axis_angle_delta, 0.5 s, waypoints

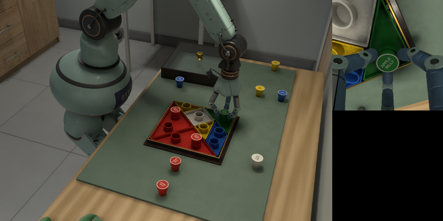R 475 -62 60, -1 -1 -100, 86 51 -1, 34, tips 0 -25 147, 22 12 147, -21 12 147. Base. Camera 675 -1141 857, -29 75 -59, 93 37 0

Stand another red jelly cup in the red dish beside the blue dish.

position: -1.0 -3.6 4.4; gripper: 4.6; thumb: 0.0 -0.5 0.0; index: 0.6 0.3 -0.1; middle: -0.6 0.3 0.0
